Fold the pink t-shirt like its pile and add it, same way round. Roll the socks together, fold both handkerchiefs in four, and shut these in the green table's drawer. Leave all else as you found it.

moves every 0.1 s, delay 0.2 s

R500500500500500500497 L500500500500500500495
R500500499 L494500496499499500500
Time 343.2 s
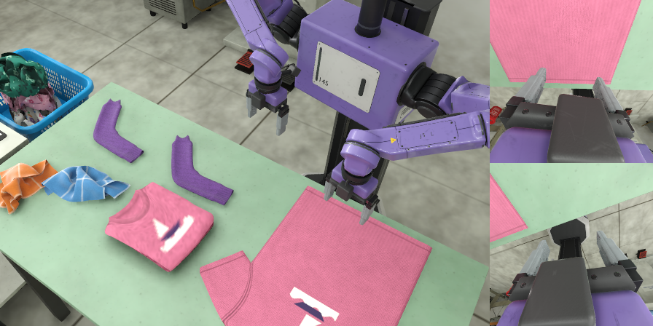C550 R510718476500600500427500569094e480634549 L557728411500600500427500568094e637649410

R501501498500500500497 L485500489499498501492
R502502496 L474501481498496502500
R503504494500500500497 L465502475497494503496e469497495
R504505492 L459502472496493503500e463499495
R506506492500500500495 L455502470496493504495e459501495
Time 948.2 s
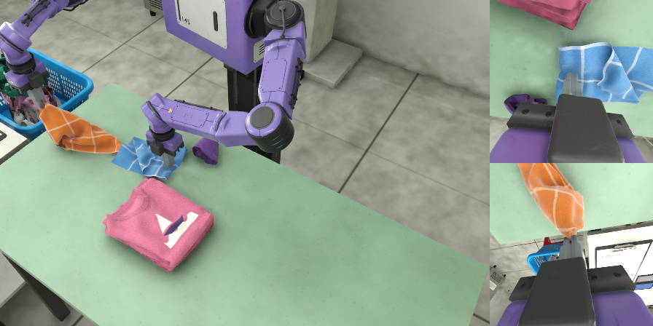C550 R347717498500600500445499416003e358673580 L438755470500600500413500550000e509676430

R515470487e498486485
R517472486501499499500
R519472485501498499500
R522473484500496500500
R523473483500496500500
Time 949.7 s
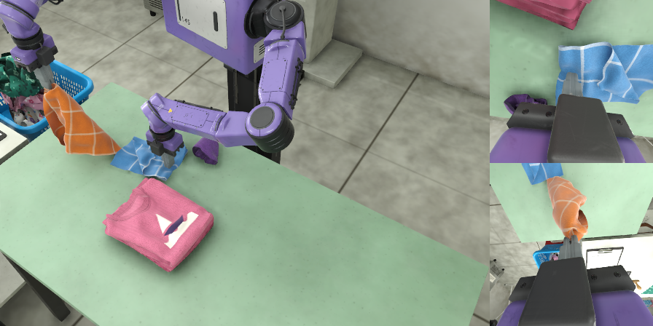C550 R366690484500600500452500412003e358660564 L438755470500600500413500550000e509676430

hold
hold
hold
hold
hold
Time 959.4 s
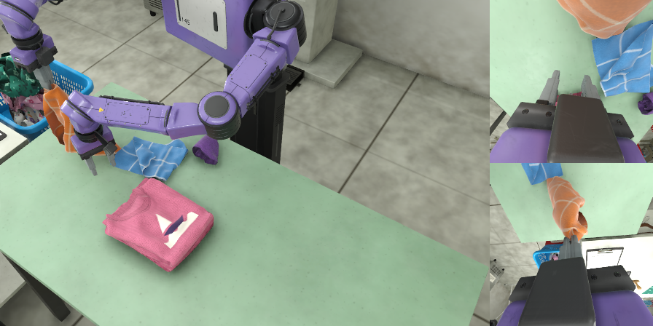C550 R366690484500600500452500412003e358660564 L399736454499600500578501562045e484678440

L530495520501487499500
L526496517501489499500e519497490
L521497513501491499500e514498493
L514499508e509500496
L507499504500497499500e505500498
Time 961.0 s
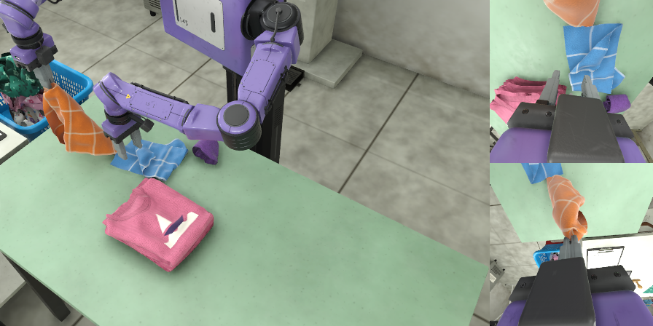C550 R365690485500600500451500413003e355660565 L413734465500600500563500578045e489676430

R518500499500497500500 L520500505500497500500e515501495 B515500483
R519499498500497500500 L522500504500497500500 B514500483
R518500496500497500500 L521501503500497499500 B513500485
R517500496500496500500 L520500501500497499500 B512500487
R515500495500496500500e502503490 L517500500500497500500 B509500490
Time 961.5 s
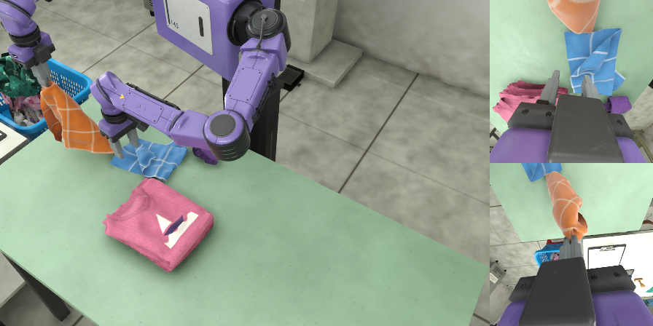C550 R363690487500600500450500414003e351659566 L412734466500600500564501577045e484676422

R512500494 L513500499501497500500 B506500493
R510499494500498500500 L510500498 B503500496
R507499494500498500500 L508499497500498500500
R504499494500498500500 L506499497500498500500
R502500496 L504499498
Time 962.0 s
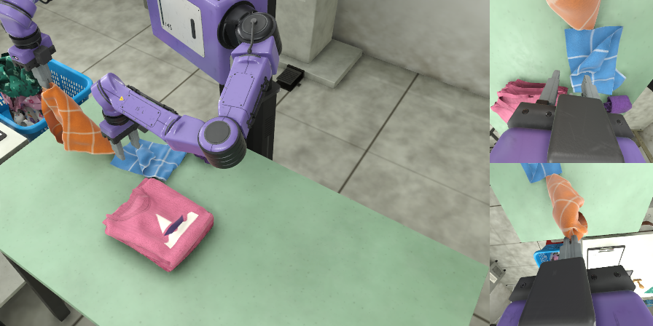C550 R365690485500600500451500413003e350659564 L413734465500600500563500578045e484675418

R501500497500499500500 L502500498
hold
hold
hold
hold
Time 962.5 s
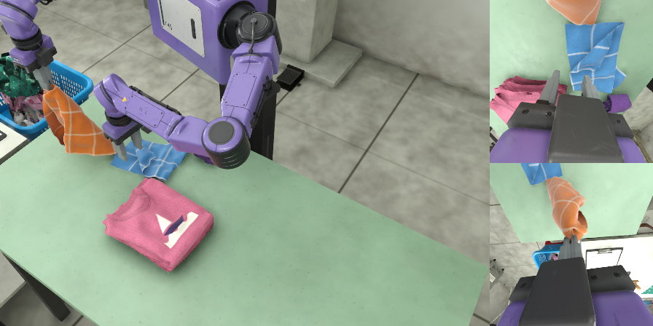C550 R366690483500600500453500412003e351659562 L414734464500600500562500579045e485675417

hold
hold
hold
hold
hold
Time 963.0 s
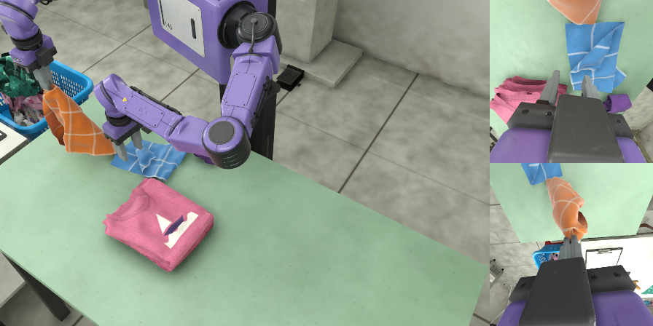C550 R366690483500600500453500412003e351659562 L415734464500600500562500579045e485675417

hold
hold
hold
R501500496499499501500 L501500500
R502500492498499501500 L503499501
R503501487496498502500 L505499501
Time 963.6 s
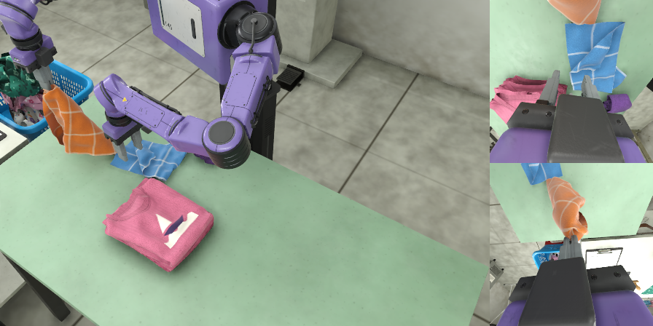C550 R366690483500600500453500412003e351659562 L415734464500600500562500579045e485675417

R504501484495498503500 L506498501
R505502482495498503500 L506499501
R505502481495497504500 L506498501
R504502480494497504500e505510486 L506499501
R504502480494496504500e505513488 L506498501
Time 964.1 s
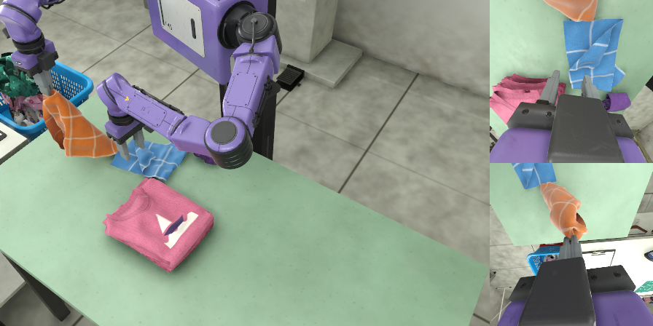C550 R367691477496600495456494411003e352661558 L417733464500600500562500579045e487674417

R504503480494496504500e506514487 L506499501
R504503481495496504500 L505499501
R503503481495496504500
R503504481495496504500
R502505481495495504500
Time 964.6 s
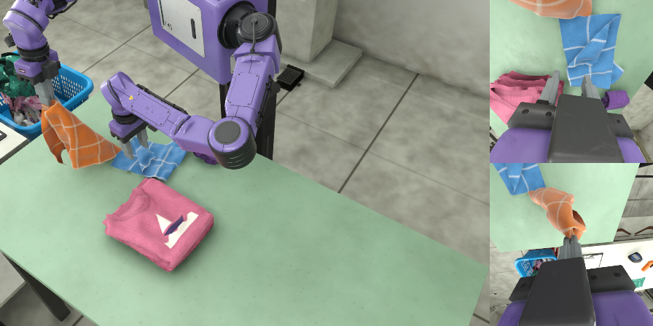C550 R369692468491599486462484409003e354666552 L419733464500600500562500579045e488674416

R502505481496495504500
R502505484497495503500
R501506489497496503500
R499507496e503513500
R495509502498500500500e500512506
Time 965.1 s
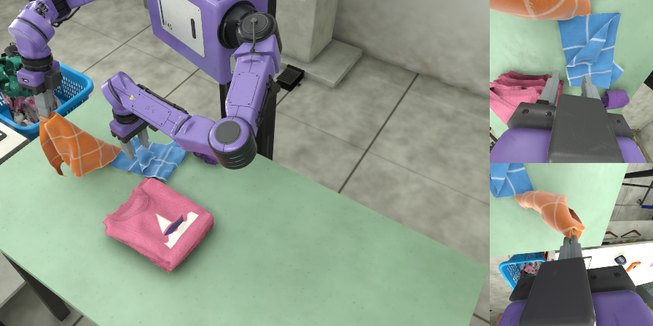C550 R370694460487597480469477408003e357670547 L419733464500600500562500579045e488674416

R491509508499502500500e498510510
R487511511499503499500
R484510514499504499500
R483511515500504499500
R484509515500504499500
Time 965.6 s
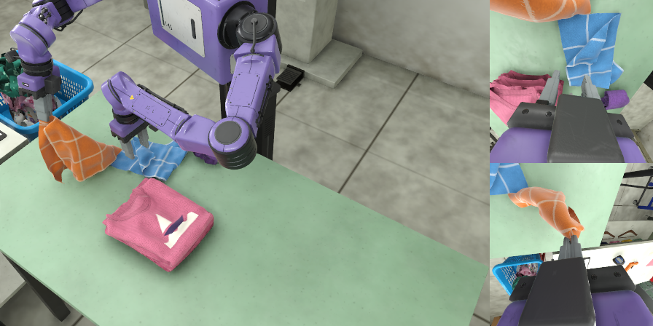C550 R366699462486596478468474409003e356674552 L419733464500600500562500579045e488674416

R486508513500504499500e497506515
R491505509
hold
hold
hold
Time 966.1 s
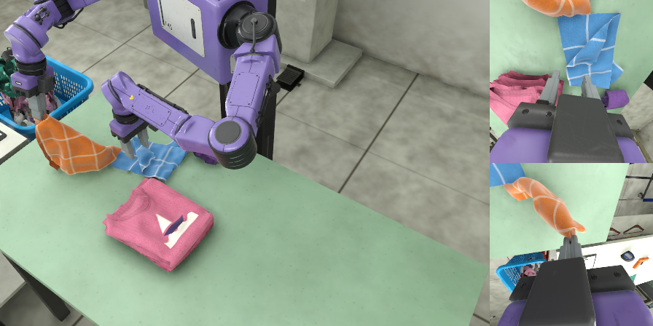C550 R360702467486597478463475411003e355676558 L419733464500600500562500579045e488674416

hold
hold
hold
hold
hold
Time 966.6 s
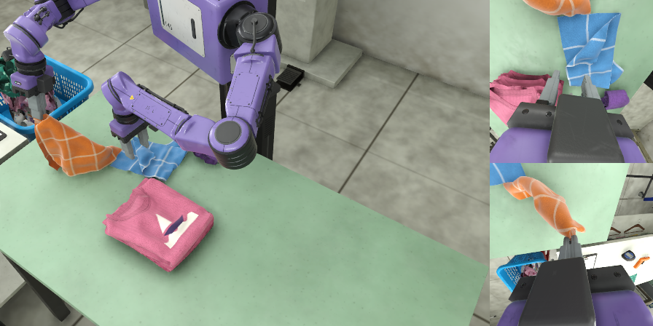C550 R360702467486597478463475411003e355676558 L419733464500600500562500579045e488674416

hold
hold
hold
hold
R498503502500501500500
R495506504
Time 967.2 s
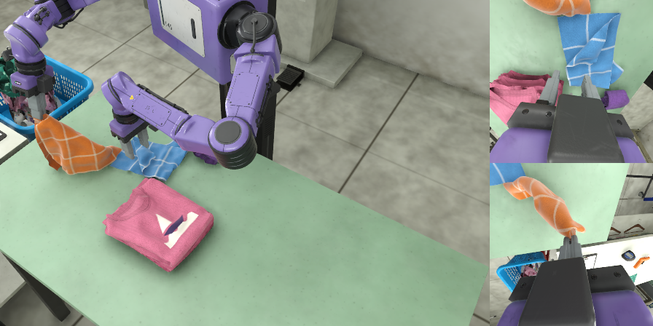C550 R360702467486597478463475411003e355676558 L419733464500600500562500579045e488674416

R492510507500502500500
R490512509499502500500
R488514511499502500500
R488516512499503499500e501512515
R487516512500503499500
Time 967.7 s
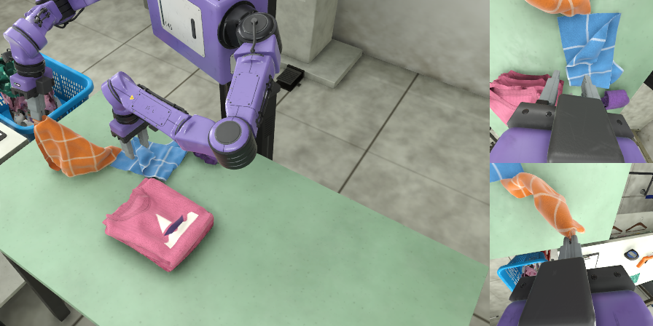C550 R357706470486597478461474412003e354678562 L419733464500600500562500579045e488674416

R488516513500503499500
R487515514500503500500
R487516515499504500500
R487517516499504500500
R487517517499504499500e502509519
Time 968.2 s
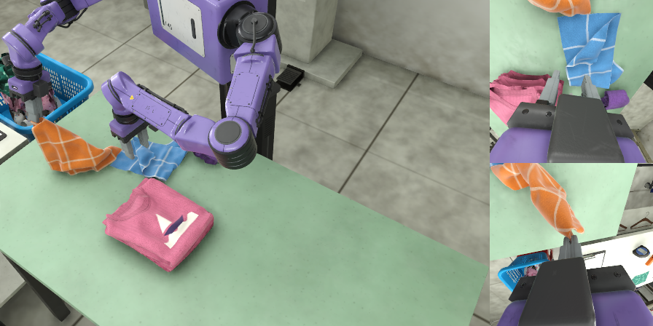C550 R352713476486597478456474414003e355682569 L419733464500600500562500579045e488674416

R486517517500504499500
R487518517500504499500
R486518516499504499500
R486520516499504499500e499496521
R485520516499504499500
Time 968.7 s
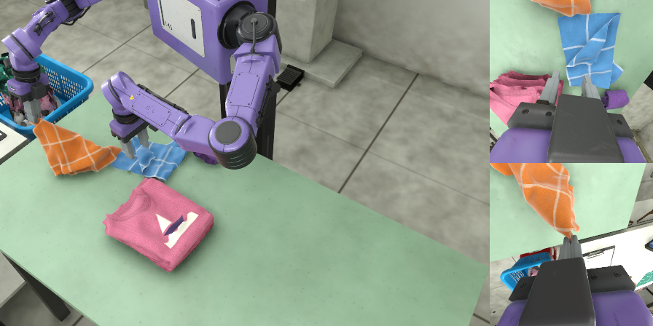C550 R346721483486597479451474417003e355685578 L419733464500600500562500579045e488674416

R485520516500504499500
R488518514500504499500
R490515511
R494509507499502500500
hold
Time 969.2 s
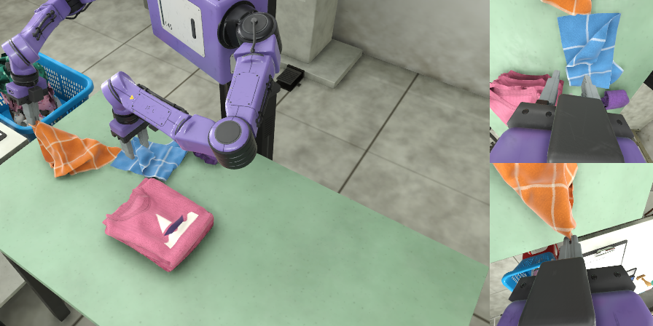C550 R339730490486597479445475420003e356684585 L419733464500600500562500579045e488674416

hold
hold
hold
hold
R500500502 L493501500500502500500
R500500505500501500500 L485502500500504500500
